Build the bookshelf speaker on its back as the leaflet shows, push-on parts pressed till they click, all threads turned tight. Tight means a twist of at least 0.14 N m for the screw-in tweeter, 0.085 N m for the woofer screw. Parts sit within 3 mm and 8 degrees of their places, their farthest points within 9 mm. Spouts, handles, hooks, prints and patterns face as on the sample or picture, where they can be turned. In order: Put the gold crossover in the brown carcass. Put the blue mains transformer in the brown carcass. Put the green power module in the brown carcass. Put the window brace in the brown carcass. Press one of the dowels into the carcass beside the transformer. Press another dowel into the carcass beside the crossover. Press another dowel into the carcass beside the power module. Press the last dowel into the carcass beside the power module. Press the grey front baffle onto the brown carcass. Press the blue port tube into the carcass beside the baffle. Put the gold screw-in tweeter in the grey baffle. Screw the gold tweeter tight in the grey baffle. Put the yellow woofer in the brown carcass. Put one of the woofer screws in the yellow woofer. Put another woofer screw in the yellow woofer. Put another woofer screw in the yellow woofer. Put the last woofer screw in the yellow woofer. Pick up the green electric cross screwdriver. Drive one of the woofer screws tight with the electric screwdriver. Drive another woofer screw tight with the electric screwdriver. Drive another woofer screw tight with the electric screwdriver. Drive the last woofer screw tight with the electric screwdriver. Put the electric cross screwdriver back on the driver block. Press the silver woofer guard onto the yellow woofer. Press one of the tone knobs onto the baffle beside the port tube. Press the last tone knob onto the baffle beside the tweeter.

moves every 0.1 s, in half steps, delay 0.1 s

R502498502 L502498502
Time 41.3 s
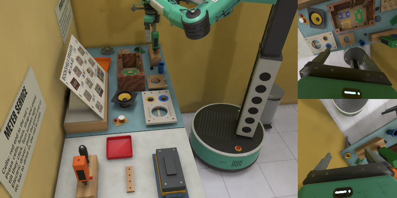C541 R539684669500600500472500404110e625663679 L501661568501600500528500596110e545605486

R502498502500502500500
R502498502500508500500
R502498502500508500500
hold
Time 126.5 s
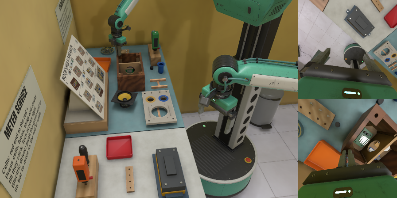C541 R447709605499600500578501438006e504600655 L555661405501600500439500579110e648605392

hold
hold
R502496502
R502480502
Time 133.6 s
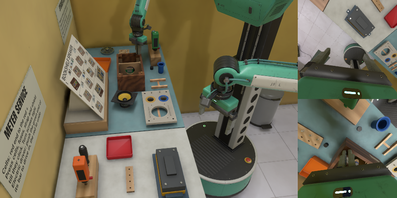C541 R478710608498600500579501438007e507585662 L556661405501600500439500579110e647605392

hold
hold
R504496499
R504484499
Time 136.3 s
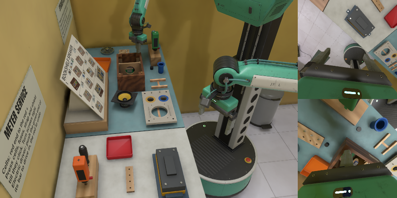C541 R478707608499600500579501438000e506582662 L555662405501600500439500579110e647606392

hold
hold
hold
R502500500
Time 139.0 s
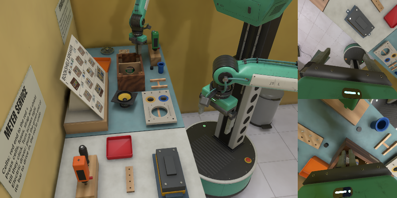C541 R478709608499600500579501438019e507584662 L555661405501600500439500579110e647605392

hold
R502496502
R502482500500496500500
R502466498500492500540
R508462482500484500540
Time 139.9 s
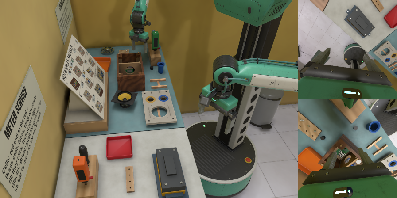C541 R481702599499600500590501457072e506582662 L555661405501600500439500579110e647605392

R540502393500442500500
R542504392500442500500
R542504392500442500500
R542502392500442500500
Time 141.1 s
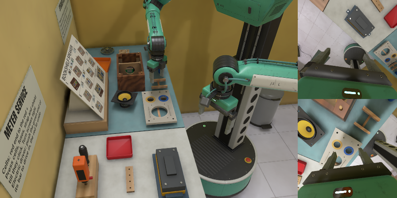C541 R508706528499600501563500578072e503636619 L555661405501600500439500579110e648605392

R525552435500454500500
R516566462500462500500
R508576482498470500500
R503568495498482500500
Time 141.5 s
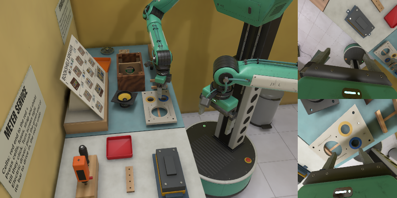C541 R514717513499600501531500595072e504643603 L556661405501600500439500579110e648605392

R502548502
R501524504
R501508504
hold
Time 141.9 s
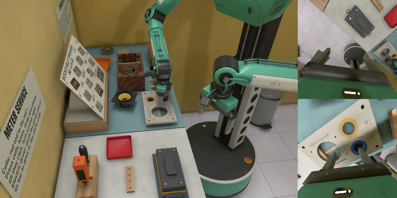C541 R514729512499600500523500597072e506645600 L556661405501600500439500579110e648605392

R500498502
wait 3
R498498502
hold
hold
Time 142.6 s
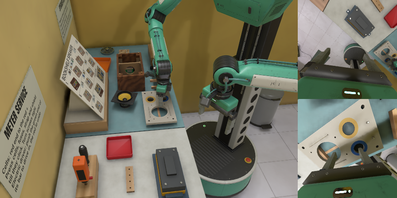C541 R514729512499600500524500597072e506645600 L556661405501600500439500579110e648605392

hold
R502514502
R502530502500500498500
R502532502
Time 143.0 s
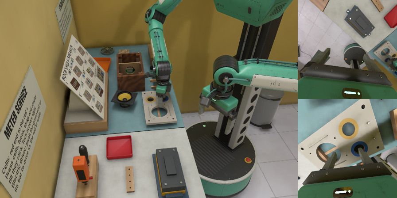C541 R514730512499600500524500597072e506646600 L556661405501600500439500579110e648605392

R501528504500500500460
R501516504500500500460
R502504502500500500460
R500498502500500500460
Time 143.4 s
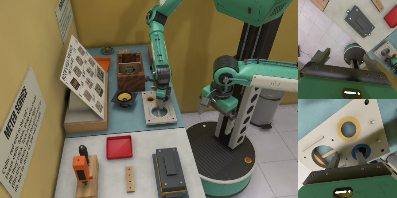C541 R514736512500600500524500597050e508647599 L556661405501600500439500579110e648605392

R500496502500500500490
R500480502500500500490
R500456502500500500490
R500424502
R499402504
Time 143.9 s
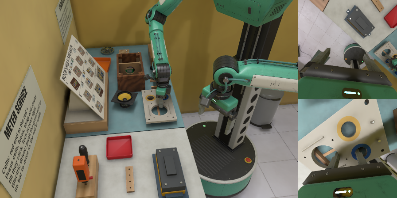C541 R514732512500600500524500597050e507646600 L555661405501600500439500579110e648605392

R491400516
R481410535
R466424561
R452438580
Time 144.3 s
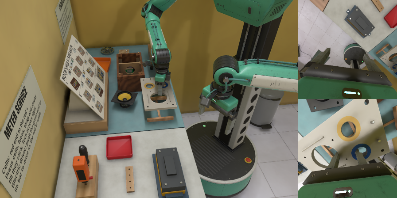C541 R512712516500600500524500597050e501639607 L556661405501600500439500579110e648605392

R445454594
R444466600
R444472600
R443474601
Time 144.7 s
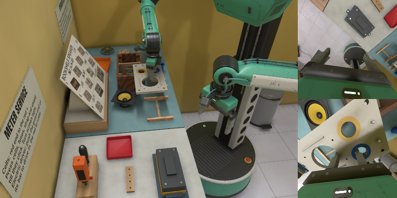C541 R500701536500600500523500597050e496625626 L555661405501600500439500579110e648605392

R443474601
R443474601
R443474601500500502500
R444480600
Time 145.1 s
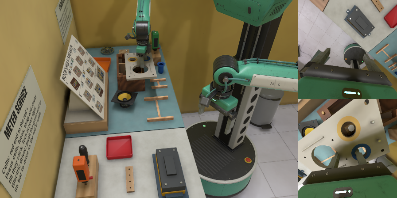C541 R487696558500600500523500597050e497607644 L555661405501600500439500579110e648605392

R447494594
R453512582
R466534561
R478548540
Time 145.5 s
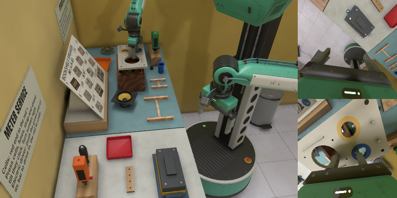C541 R474695578500600500523500597050e499592654 L555661405501600500439500579110e648605392

R492548520
R499536506
R502518502
hold
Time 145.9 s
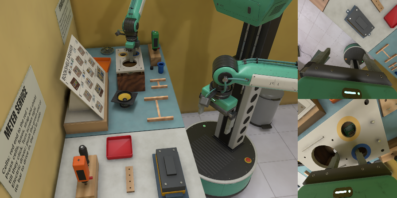C541 R471706584500600500523500597050e500596653 L555661405501600500439500579110e648605392

hold
R502496500
hold
R502500500
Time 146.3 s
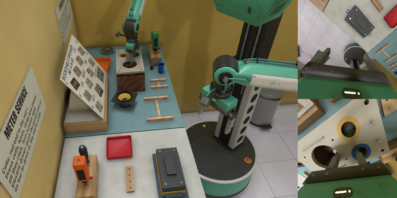C541 R471707584500600500523500597050e500596653 L555661405501600500439500579110e648605392

R504504499
R504510499
R502514500
R502518502
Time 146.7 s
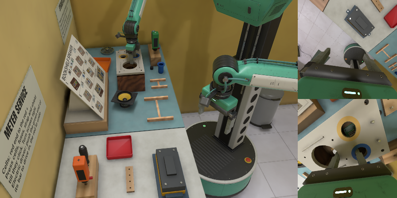C541 R471709584500600501524499597050e500598652 L555661405501600500439500579110e648605392

R502524502
R503520503
R503524503
R503526503
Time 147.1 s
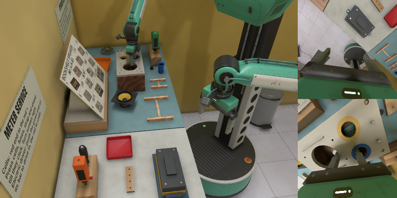C541 R471711583499600500523500597050e500599651 L556661405501600500439500579110e647605392

hold
hold
hold
R503510503
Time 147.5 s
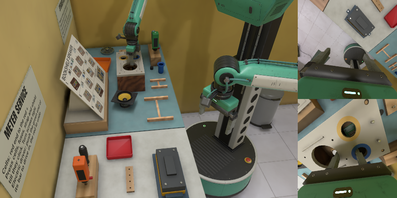C541 R471711583499600500523500597050e500600651 L556661405501600500439500579110e647605393

R502496502500500500500
R502492500
hold
hold
